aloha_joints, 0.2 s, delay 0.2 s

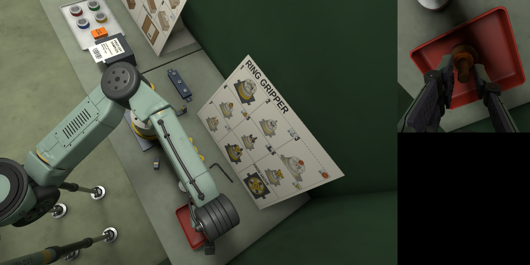R joints -27 108 81 110 -109 -92 -153, 610 -234 75, 0 0 -100, 92 -39 0, 26. Torso joints 613. Base. Camera 537 -190 760, 24 27 -93, 90 -42 11
[-0.466, 1.877, 1.410, 1.925, -1.911, -1.606, -2.664, 0.22, 0.613, 0.000, 0.000, 0.000]

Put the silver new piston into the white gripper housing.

[-0.500, 1.907, 1.338, 1.907, -1.964, -1.664, -2.641, 0.22, 0.613, 0.000, 0.000, 0.000]
